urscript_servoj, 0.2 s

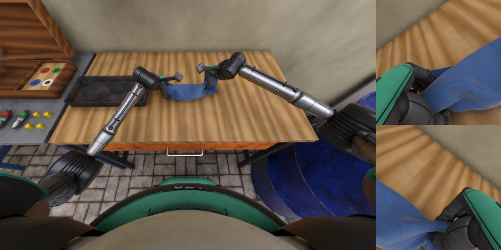R joints 60 38 -66 94 38 -57 51, 588 -90 836, 3 14 -99, 99 14 5, 0, tips 14 36 124, 17 50 125, 5 48 126, -12 50 121, -27 49 110. L joints 29 20 -31 101 9 -76 40, 554 106 815, 3 -10 -99, -100 -7 -3, 33, tips 16 -29 123, 21 -75 125, 4 -78 125, -13 -89 122, -28 -90 109. Torso joints 250. Base. Head 0 54. Camera 121 0 1284, 48 0 -88, 0 -100 0
servoj([1.0484, 0.6642, -1.1574, 1.6382, 0.6604, -1.0023, 0.8866]) # right
rq_move(255) # right
set_thumb([0.014, 0.036, 0.124]) # right
set_index([0.017, 0.050, 0.125]) # right
set_middle([0.005, 0.048, 0.126]) # right
set_ring([-0.012, 0.050, 0.121]) # right
set_little([-0.027, 0.049, 0.110]) # right
servoj([0.5109, 0.3442, -0.5473, 1.7702, 0.1648, -1.3246, 0.7046]) # left
rq_move(167) # left
set_thumb([0.016, -0.029, 0.123]) # left
set_index([0.021, -0.075, 0.125]) # left
set_middle([0.004, -0.078, 0.125]) # left
set_ring([-0.013, -0.089, 0.122]) # left
set_little([-0.028, -0.090, 0.109]) # left
set_torso([0.250])
set_base([0.000, 0.000, 0.0000])
set_head([-0.0006, 0.9509])

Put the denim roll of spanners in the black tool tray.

servoj([1.0484, 0.6634, -1.1577, 1.6369, 0.6597, -1.0018, 0.8863]) # right
set_thumb([0.017, 0.059, 0.115]) # right
set_index([0.020, 0.035, 0.119]) # right
set_middle([0.005, 0.042, 0.122]) # right
servoj([0.5114, 0.3439, -0.5474, 1.7689, 0.1647, -1.3239, 0.7044]) # left
rq_move(95) # left
set_thumb([0.015, -0.009, 0.125]) # left
set_index([0.021, -0.084, 0.125]) # left
set_middle([0.004, -0.085, 0.125]) # left
set_ring([-0.013, -0.086, 0.122]) # left
set_little([-0.027, -0.088, 0.109]) # left
